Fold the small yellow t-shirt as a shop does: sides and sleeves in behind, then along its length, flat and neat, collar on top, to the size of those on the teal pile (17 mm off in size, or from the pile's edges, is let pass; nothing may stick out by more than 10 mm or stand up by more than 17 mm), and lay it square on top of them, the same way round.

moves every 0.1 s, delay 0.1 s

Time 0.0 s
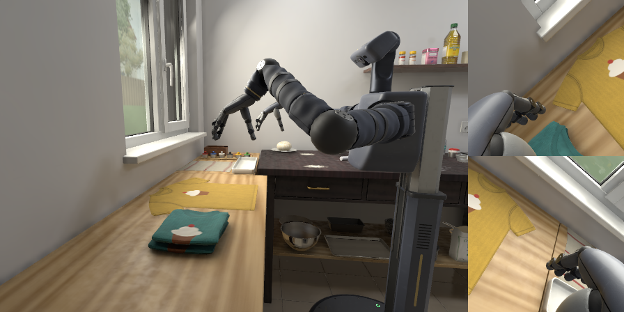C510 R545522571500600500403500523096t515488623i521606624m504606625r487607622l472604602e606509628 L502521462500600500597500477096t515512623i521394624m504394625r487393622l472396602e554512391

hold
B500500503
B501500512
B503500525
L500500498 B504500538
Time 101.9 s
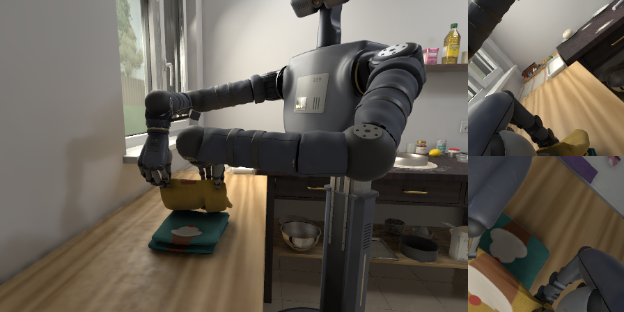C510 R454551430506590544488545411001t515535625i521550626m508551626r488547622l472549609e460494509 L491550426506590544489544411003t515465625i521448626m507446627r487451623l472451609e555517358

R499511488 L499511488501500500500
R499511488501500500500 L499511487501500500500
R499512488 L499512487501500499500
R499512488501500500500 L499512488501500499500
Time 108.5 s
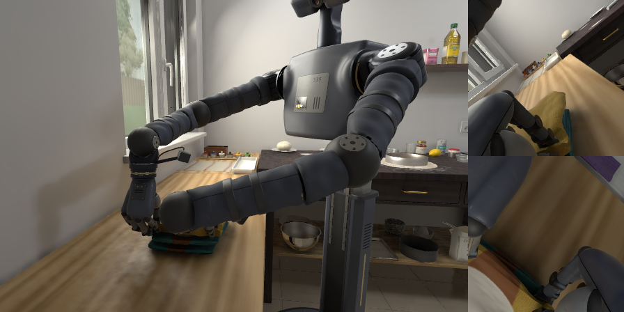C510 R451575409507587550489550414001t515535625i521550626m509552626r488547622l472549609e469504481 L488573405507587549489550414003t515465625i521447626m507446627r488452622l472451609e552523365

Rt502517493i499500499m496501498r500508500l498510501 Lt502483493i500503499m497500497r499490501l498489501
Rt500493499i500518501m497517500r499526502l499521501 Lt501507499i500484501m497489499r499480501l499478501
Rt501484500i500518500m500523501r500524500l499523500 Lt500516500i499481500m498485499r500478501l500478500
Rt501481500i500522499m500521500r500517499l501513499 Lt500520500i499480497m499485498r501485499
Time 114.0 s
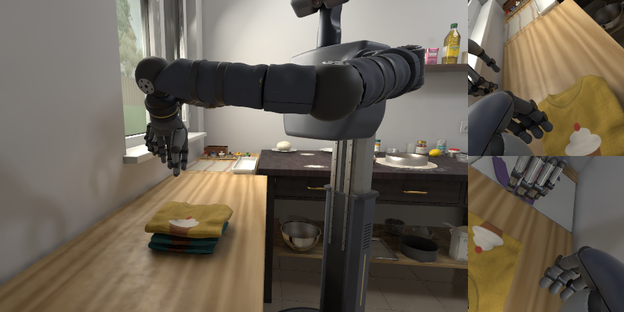C510 R449533458500600500472500404043t515518624i521576625m504576625r487576622l472579609e474488558 L469534403500600500501500400044t515482624i521424626m504424625r488423621l472422609e541493359

R507503498500507501500 L504499497
R509504497501508501500 L505499496500499500500
R511505496501509502500 L505499495
R513506496501511502500 L505498494
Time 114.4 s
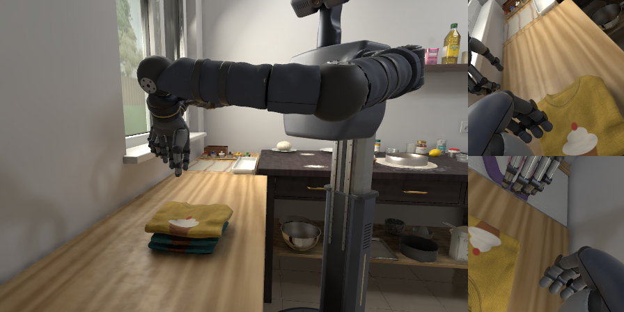C510 R452534457498600501462500408044t515517624i521576625m504576625r487576622l472579609e474489558 L471534402500600500502500400044t515483624i521424626m504424625r488423621l472422609e543493357

R515507495501512502500 L506498493500499500500
R515508495501512502500 L507498493
R515508495501513502500 L507498493500499500500e508496492
R515509495501513502500 L507499493500499500500
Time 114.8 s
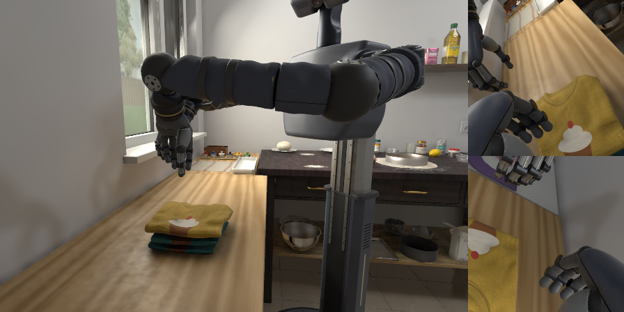C510 R458537455496600503446500416044t515517624i521576625m504576625r487576622l472579609e472492554 L473533399500600500503500400044t515483624i521424626m504424625r488423621l472422609e546493354

R516508495501513503500e492507485 L507498493500499500500
R516509495501512502500e493510483 L507499493500499499500
R515509495501512502500e493512480 L507499493500499500500
R515510495501513502500 L507499493500499500500
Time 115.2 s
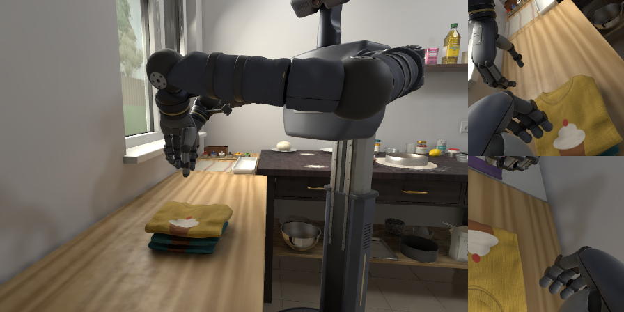C510 R465541452493600505431499427044t515517624i521576625m504576625r487576622l472579609e469496547 L476532396501600500505500400044t515483624i521424626m504424625r488423621l472422609e549492351

R515509495501513502500 L507498493500499500500
R516509495501512502500 L507498493500499500500
R516510496502512502500 L507499493500499500500
R516510496502512501500 L507498494500499500500
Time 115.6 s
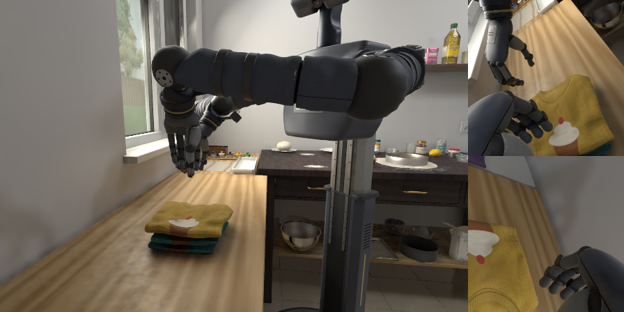C510 R471545451491599508419497442044t515517624i521576625m504576625r487576622l472579609e467503536 L479532393500600500506500400044t515483624i521424626m504424625r488423621l472422609e552492349

R516510495502512501500 L507498493
R516511495502512502500 L507498493500499500500
R517511495502513502500 L507499493
R519512494502514501500e501513465 L507499493500499500500
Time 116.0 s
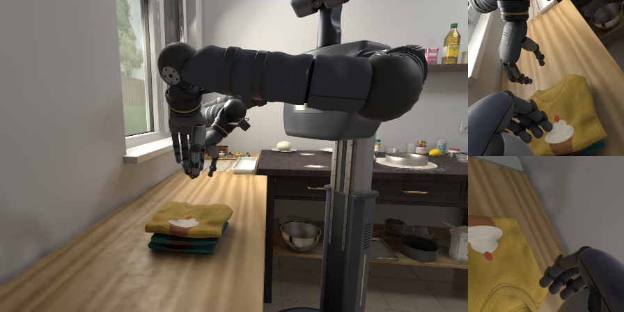C510 R478550449490599512410496458044t515517624i521576625m504576625r487576622l472579609e467511523 L482531390500600500508500400044t515483624i521424626m504424625r488423621l472422609e556492346

R521512493501514501500e489482455 L507499493500499500500
R520512494502514502500e482455445 L506498493500499500500
R518512496503515502500e487454444 L506499493500499499500
R517512496502515501500e498467448 L507499493500499499500
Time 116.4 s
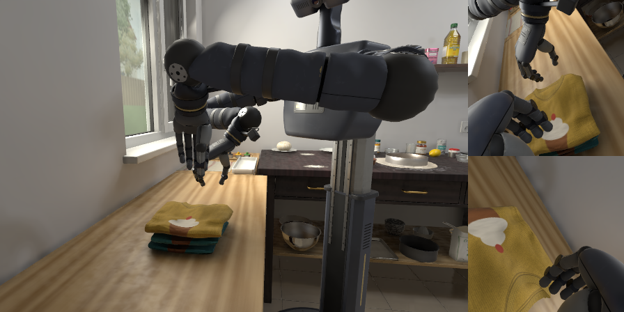C510 R486555446491598516403495477044t515517624i521576625m504576625r487576622l472579609e462499501 L485530387500600500509500400044t515483624i521424626m504424625r488423621l472422609e559492345

R516513496502513501500e504482457 L508498493500499500500
R515513497502511501500e507491465 L507497493500499500500
R513513497501508500500e507496474 L507498494500499500500
R509512497501505500500e506495479 L507499494500499500500
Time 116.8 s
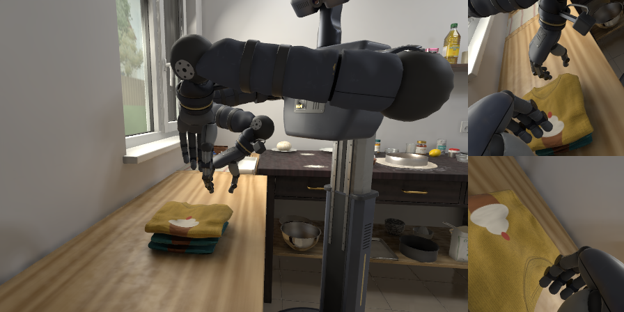C510 R493561445492598520400493495044t515517624i521576625m504576625r487576622l472579609e464494485 L488530383501600500511500401044t515483624i521424626m504424625r488423621l472422609e562492343

R505512498501503500500e504495485 L506499494500499500500
R503511499e503498491 L506498493500499500500
R501509500e502501496 L505499494500499500500
R501507500e501502498 L504499496
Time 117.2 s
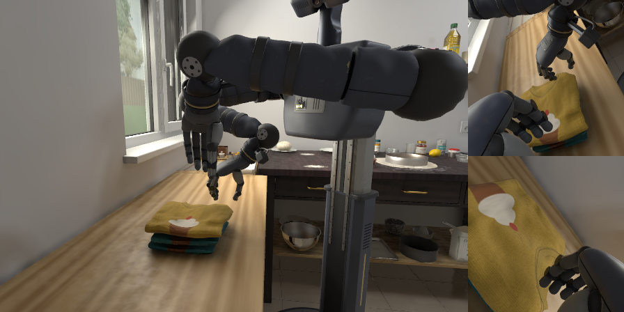C510 R495566444493597521400493499044t515517624i521576625m504576625r487576622l472579609e466493481 L491529380500600500512500401044t515483624i521424626m504424625r488423621l472422609e566492341

R501506500 L504499497
R500505500 L503499497
R500503500 L502499498500499500500
R500502500
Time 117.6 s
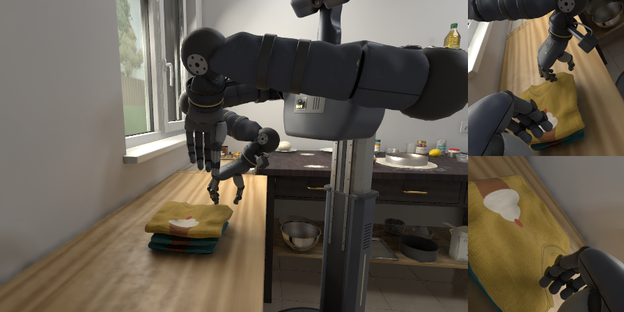C510 R495568444493597521400493499044t515517624i521576625m504576625r487576622l472579609e466494480 L492529379500600500513500401044t515483624i521424626m504424625r488423621l472422609e567492340

hold
hold
hold
R500501499
R499502497500501500500
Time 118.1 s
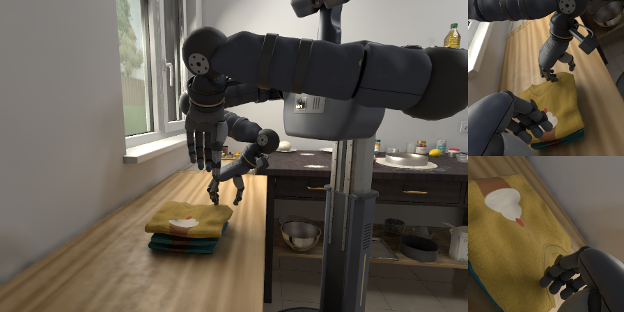C510 R495569444493598521400493499044t515517624i521576625m504576625r487576622l472579609e466494480 L492529379501600500513500401044t515483624i521424626m504424625r488423621l472422609e567492340

R499504496
R498505495500501500500
R499506497
R500506499
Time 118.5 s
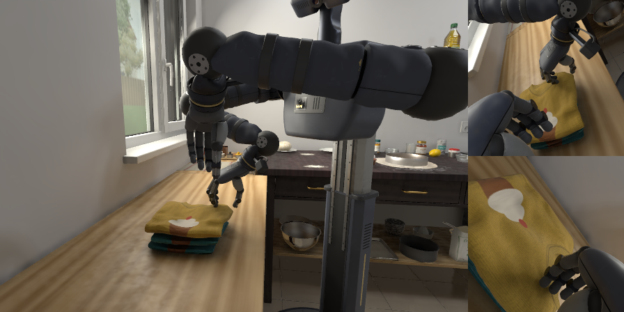C510 R495571442493597521400493500044t515517624i521576625m504576625r487576622l472579609e467496479 L492529379501600500513500401044t515483624i521424626m504424625r488423621l472422609e567492340

R500506500
R500504500
R500502500
hold
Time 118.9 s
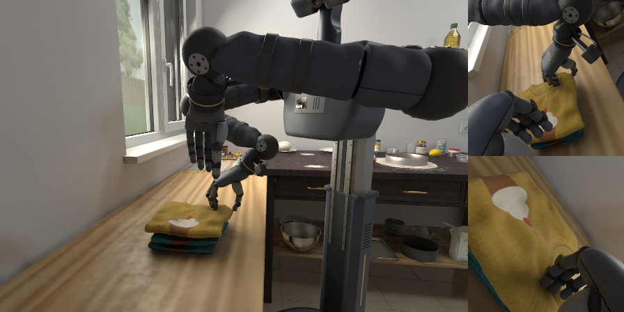C510 R495573442493597521400493500044t515517624i521576625m504576625r487576622l472579609e467497479 L492529379501600500513500401044t515483624i521424626m504424625r488423621l472422609e567492340

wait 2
Rt500505500i500496500m500495500r500495500l500495500
hold
Ri500496500m500495500r500495500l500495500
Rt500504500i500496500m500495500r500495500l500495500
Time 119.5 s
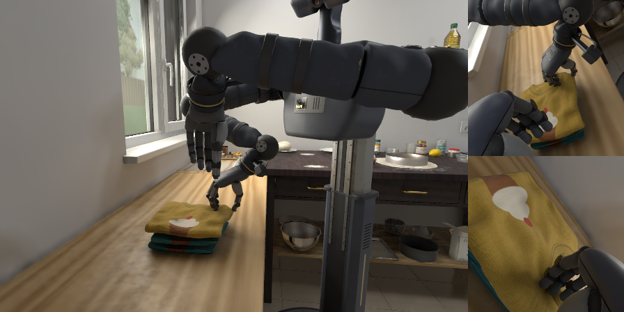C510 R495573442493598521400493500036t515521624i521573625m504572625r487572622l472574609e467497479 L492529379501600500513500401044t515483624i521424626m504424625r488423621l472422609e567492340

Ri500496500m500495500r500495500l500495500
Rt500503500i500496500m500495500r500495500l500495500
Rt500504500i500496500m500495500r500495500l500495500
Ri500496500m500495500r500495500l500495500
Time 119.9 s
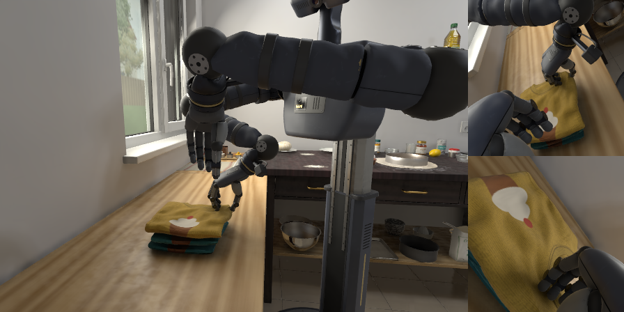C510 R495573442493598521400493500028t515525624i521569625m504566625r487566622l472568609e467497479 L492529379501600500513500401044t515483624i521424626m504424625r488423621l472422609e567492340

Rt500504500i500496500m500495500r500495500l500495500
Rt500504500i500495500m500495500r500495500l500495500
Rt500504500i500495500m500495500r500495500l500495500
Rt499504500i500495500m500495500r500495500l500495500
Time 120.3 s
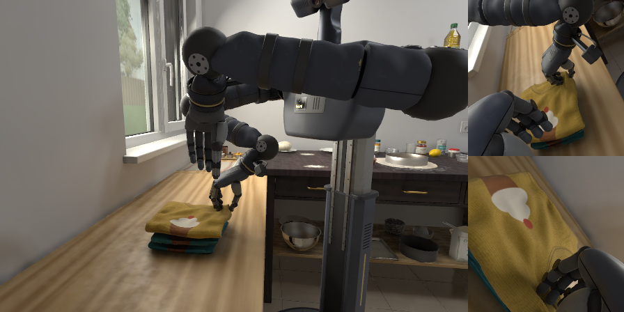C510 R495573442493598521400493500018t516529624i521565625m504560625r487560622l472562609e467497479 L492529379501600500513500401044t515483624i521424626m504424625r488423621l472422609e567492340

Rt499504500i500495500m500495500r500494500l501495500
Rt500505500i500494500m500495500r500494500l501495500
Rt500505500i500494500m500495500r501494500l500495500
Rt500505500i500493500m500495500r501494500l500495500
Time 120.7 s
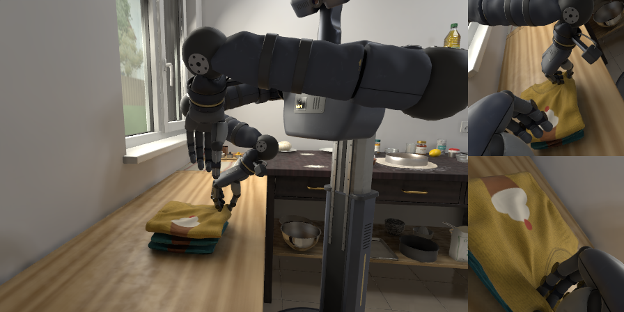C510 R495573442493598521400493500007t515534624i521559626m504554625r487553622l473556609e467497479 L492529379501600500513500401044t515483624i521424626m504424625r488423621l472422609e567492340

Rt500505500i500493499m500495500r500495500l500495500
Rt500506500i500492499m500495500l500496500
Rt500507499i500492498
Rt500507499i499492498
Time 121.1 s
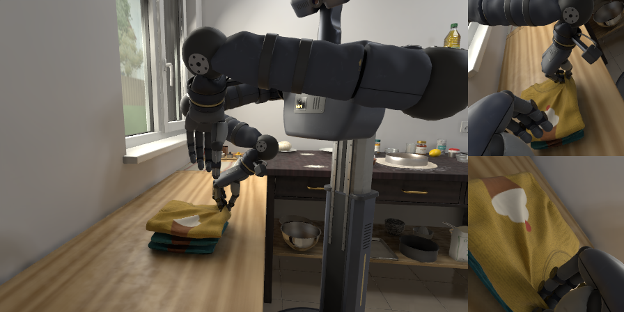C510 R495573442493598521400493500001t515536626i522554627m504550627r487547622l472550609e467497479 L492529379501600500513500401044t515483624i521424626m504424625r488423621l472422609e567492340

Rt501518494i498490496m500494496
Rt503532486i498484493m501490494
Rt506543477i498477489m502486492
Rm502486492
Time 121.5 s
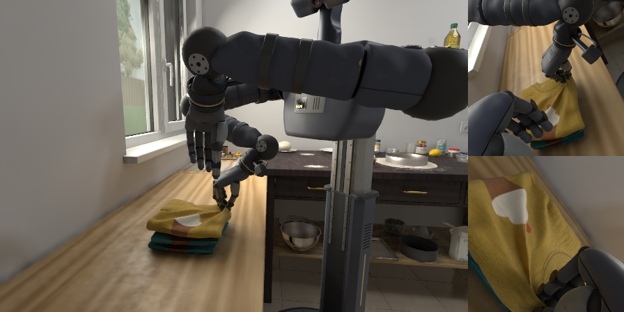C510 R495573442493598521400493500000t515537626i524552626m504551627r487547622l472549609e467497479 L492529379501600500513500401044t515483624i521424626m504424625r488423621l472422609e567492340

Ri495478490
Ri497477489
Ri498476488
hold
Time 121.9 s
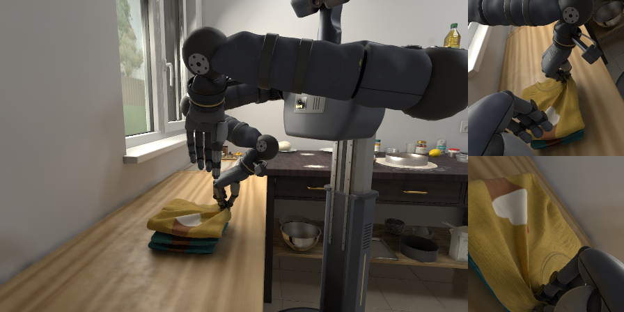C510 R495573442493598521400493500000t515539625i521552626m502548626r487547622l472549609e467497479 L492529379500600500513500401044t515483624i521424626m504424625r488423621l472422609e567492340

hold
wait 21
R500499500
R499496500 L501500499
R498492499500499500500 L501501498501500500500
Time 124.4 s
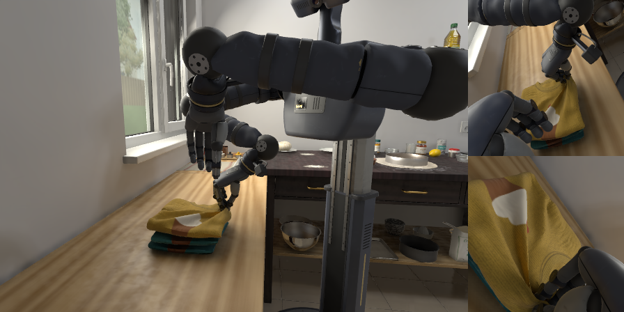C510 R495572442493597521400493500000t515540625i521553626m502548626r487547622l472549609e467496479 L492529379500600500513500401044t515483624i521424626m504424625r488423621l472422609e567492340

R498488498 L502501497501499500500
R497483497500498500500 L502501496501499500500
R496479496500497500500e496482501 L503500495502499500500
R495476495500497500500 L503501495502498501500
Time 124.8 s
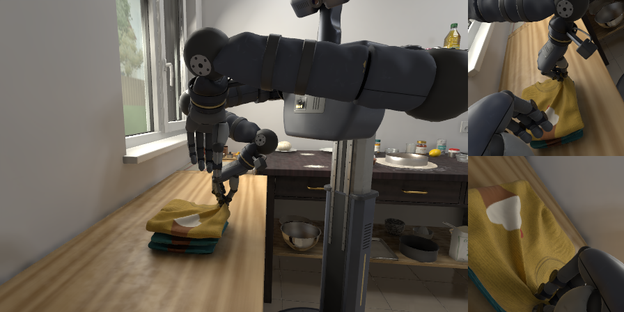C510 R493566441493597521400493498000t515540625i521553626m502548626r487547622l472549609e466491480 L493529378501600501514501401044t515483624i521424626m504424625r488423621l472422609e569492340

R495474495500497500500 L503501494502498501500
R494474495500496500500e497473500 L504501494502498500500
R494473494500496500500e498464497 L504501494502498500500
R494473494500497500500e499468500 L503501495502498500500e507501498
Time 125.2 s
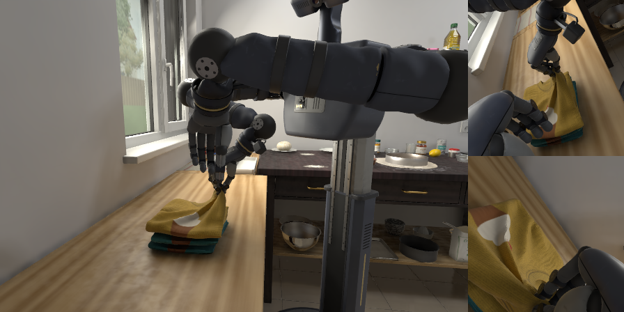C510 R491555439492598520401493493000t515540625i521553626m502548626r487547622l472549609e464480480 L494530375500600504517504402044t515483624i521424626m504424625r488423621l472422609e572494339

R495473493500497500500e500470502 L503501495502498500500e507497498
R494474494500497500500e502465501 L503501494502498501500e507499498
R494474494500496500500e503462502 L504502494
R494473493500496500500e505462503 L504501494502499500500
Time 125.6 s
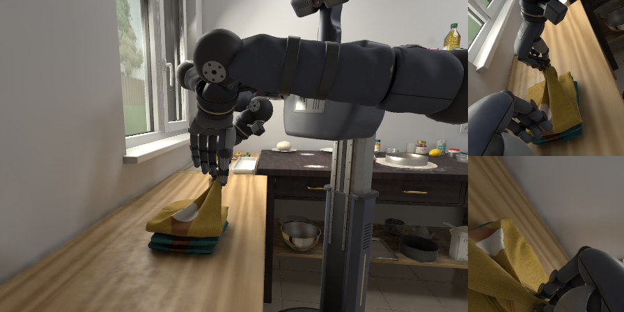C510 R488544436491598520401493488000t515540625i521553626m502548626r487547622l472549609e465465481 L495530373499600507520508402044t515483624i521424626m504424625r488423621l472422609e575493338

R494473492500497500500e504469505 L503501495502498500500
R494474493500497500500e505471506 L503501494502498501500
R493474493500497500500e507470506 L504501494502498501500
R494475493500497500500e506476506 L504501495502498500500
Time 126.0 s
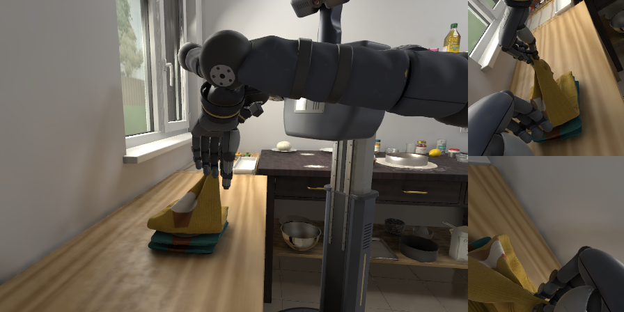C510 R485533433490598519402493483000t515540625i521553626m502548626r487547622l472549609e468452483 L497531370498599510522511403044t515483624i521424626m504424625r488423621l472422609e578494337

R495477493500497500500e503483507 L503501496
R495481494e502489506 L502501496501499500500
R495486496500498500500e501492506 L501501497501499501500
R497491497 L501500498501499501500
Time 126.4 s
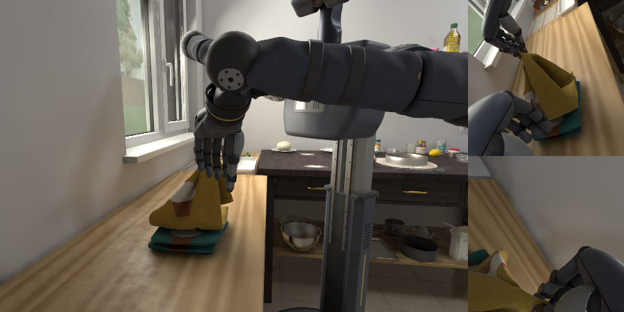C510 R483523430489598519402493479000t515540625i521553626m502548626r487547622l472549609e469446486 L498531368498599512524513404044t515483624i521424626m504424625r488423621l472422609e579494337

R499494498
hold
L500500500
hold
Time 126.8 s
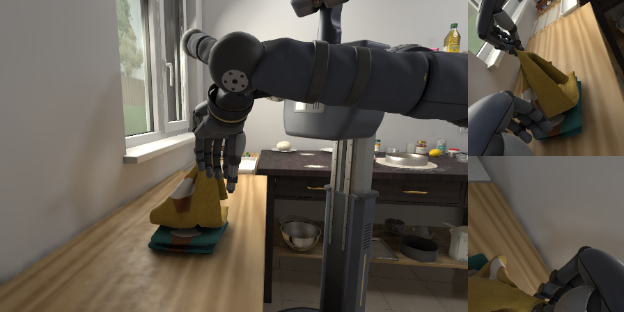C510 R483521429489598519403493478000t515540625i521553626m502548626r487547622l472549609e469445486 L498531368497599513525513404044t515483624i521424626m504424625r488423621l472422609e580494337

hold
hold
hold
hold
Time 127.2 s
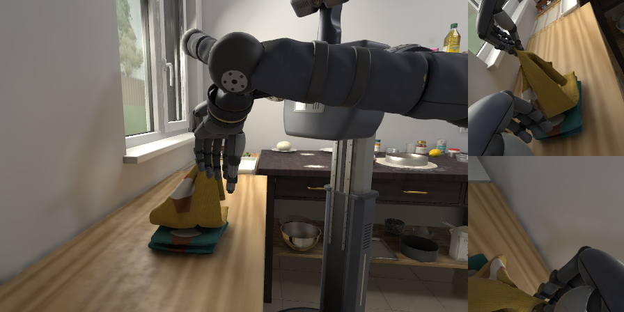C510 R483521429489598519403493478000t515540625i521553626m502548626r487547622l472549609e469445486 L498531368497599513525513404044t515483624i521424626m504424625r488423621l472422609e580494337

hold
hold
hold
hold
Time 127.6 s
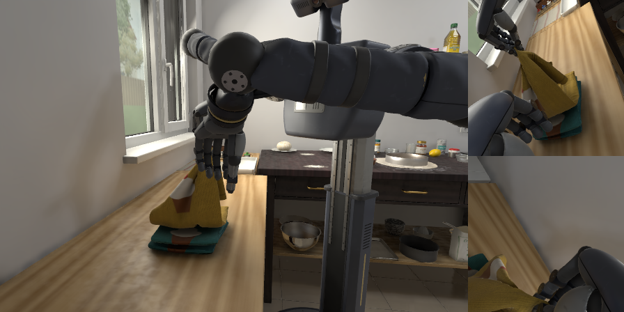C510 R483521429489598519403493478000t515540625i521553626m502548626r487547622l472549609e469445486 L498531368497599513525513404044t515483624i521424626m504424625r488423621l472422609e580494337

hold
hold
hold
hold
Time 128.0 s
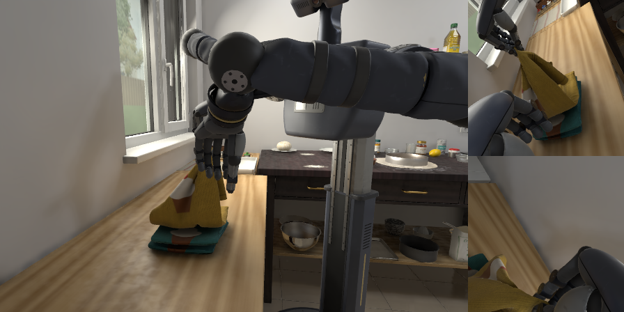C510 R483521429489598519403493478000t515540625i521553626m502548626r487547622l472549609e469445486 L498531368497599513525513404044t515483624i521424626m504424625r488423621l472422609e580494337

hold
hold
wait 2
R500498500 L501500500
R500495499500499500500 L502500499500499500500
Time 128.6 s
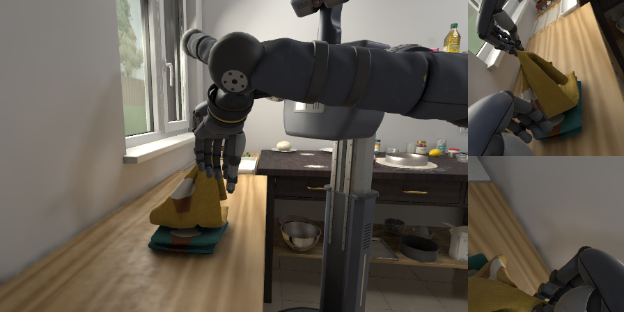C510 R483521429489598519403493478000t515540625i521553626m502548626r487547622l472549609e469445486 L498531368497599513525513404044t515483624i521424626m504424625r488423621l472422609e580494337

R500491497 L503500499501498500500
R500487496499498501500 L504501498501498500500
R500482495499497501500 L506501497502498500500
R499478494500497501500 L508501497502497500500
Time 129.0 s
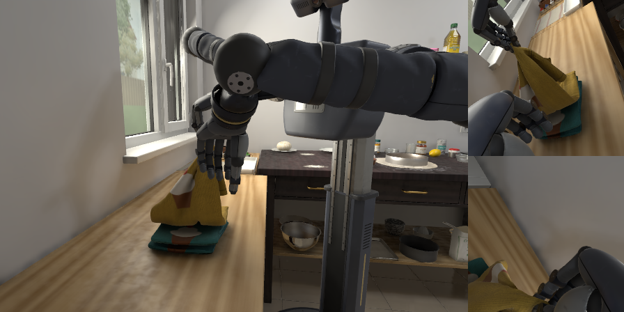C510 R482516427488598518403492475000t515540625i521553626m502548626r487547622l472549609e470442487 L500532367496599515528515405044t515483624i521424626m504424625r488423621l472422609e583495336

R499474492500497501500 L510502497502496501500
R500471491499496502500 L511502495502495501500
R500469490499495502500e508484505 L511502495502495501500
R499469490500495502500e508484505 L511502495502495501500
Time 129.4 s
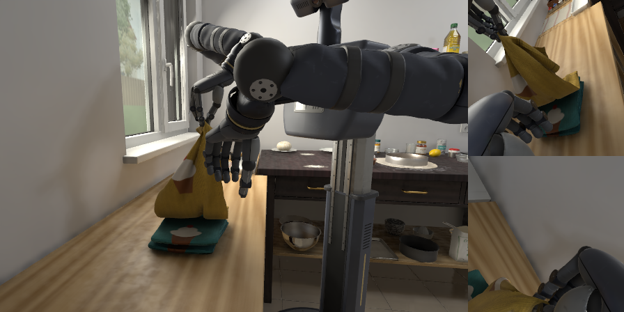C510 R482504424484597517405490470000t515540625i521553626m502548626r487547622l472549609e472437489 L504532365494598517534518408044t515483624i521424626m504424625r488423621l472422609e590496335

R499469491499496502500e507486505 L511502496503495501500
R499470491499496502500e506487505 L510502495503495501500
R499470491499496502500e506488504 L510502495502495501500
R499470491499496502500e507489504 L511502495502495501500
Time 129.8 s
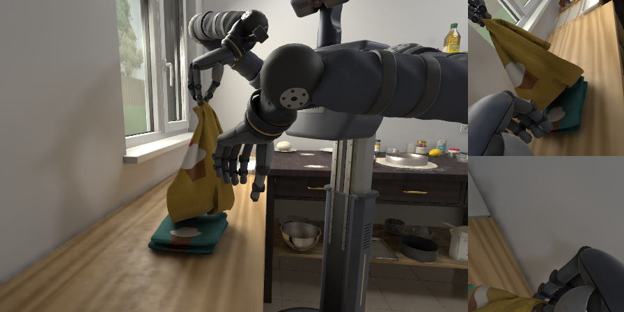C510 R481491419481597515408487464000t515540625i521553626m502548626r487547622l472549609e475431491 L509533363491598520540522411044t515483624i521424626m504424625r488423621l472422609e597495335

R500471491499496501500e507490504 L511502495502495501500
R501471492500495501500 L511502495502495501500
R501471492499495502500 L511502496503495501500
R502471491499496502500 L511502496503495501500
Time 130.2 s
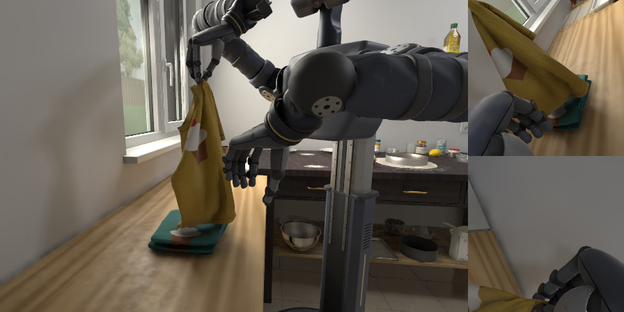C510 R481478416478597512410485458000t515540625i521553626m502548626r487547622l472549609e478427492 L513534361488597523547526415044t515483624i521424626m504424625r488423621l472422609e605495335

R503471491499496502500 L511502495502495502500
R504471491499496502500 L511502495502495502500
R505472491499496501500 L511502495502495501500
R505473492499496501500e510489499 L511502496502495501500
